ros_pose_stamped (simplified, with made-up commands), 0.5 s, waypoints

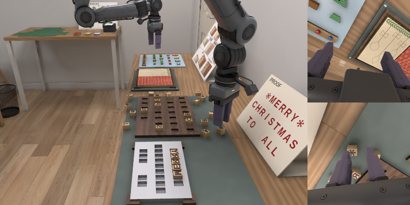R 326 -509 71, 0 0 -100, -91 -41 0, 30. L 395 242 148, 0 0 -100, 0 -100 0, 94. Base. Camera -122 -1081 465, 32 84 -43, 93 -36 -1
right_pose: {position: {x: 0.3255, y: -0.5088, z: 0.0708}, orientation: {x: -0.841, y: 0.541, z: 0.001, w: 0.000}}
right_gripper: {position: 0.0300}
left_pose: {position: {x: 0.3955, y: 0.2419, z: 0.1478}, orientation: {x: -1.000, y: 0.000, z: 0.000, w: 0.000}}
left_gripper: {position: 0.0940}
base: {forward: 0.0000, left: 0.0000, turn_left: 0.000}

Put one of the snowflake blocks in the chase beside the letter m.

right_pose: {position: {x: 0.3386, y: -0.5010, z: 0.0520}, orientation: {x: -0.798, y: 0.602, z: 0.000, w: 0.001}}
left_pose: {position: {x: 0.3953, y: 0.2419, z: 0.1479}, orientation: {x: -1.000, y: 0.000, z: 0.000, w: 0.000}}
base: {forward: 0.0000, left: -0.0001, turn_left: 0.000}
